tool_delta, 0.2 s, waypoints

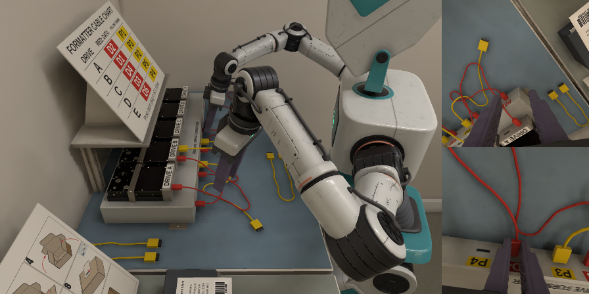R -60 684 1043, -27 96 0, -1 0 -100, 14. L 3 511 570, -22 97 14, -53 1 -85, 44. Base. Camera 722, -1 60 80, 100 1 0

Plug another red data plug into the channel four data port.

R504500499500501500530 L501500499 B500500500
